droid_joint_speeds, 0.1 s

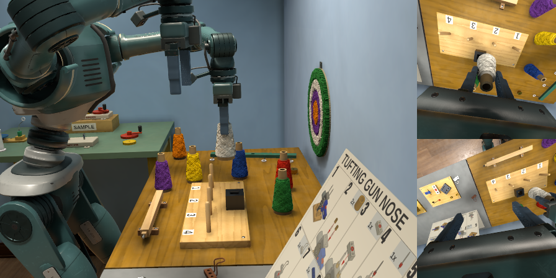R joints 120 58 -93 116 -66 102 -115, 367 -236 376, 0 0 -100, 8 100 0, 110. L joints 96 11 -95 88 -84 86 -105, 448 -15 229, 0 0 -100, 2 100 0, 39. Torso joints 429. Base. Camera 469 -1127 494, -6 97 -26, 100 5 -5

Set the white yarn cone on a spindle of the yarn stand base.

[0.00, 0.00, 0.00, 0.00, 0.00, 0.00, 0.00, 0.00, -0.11, -0.50, -0.05, -0.11, -0.09, -0.08, 0.39, 0.67, -0.001, 0.000, 0.000, 0.00]
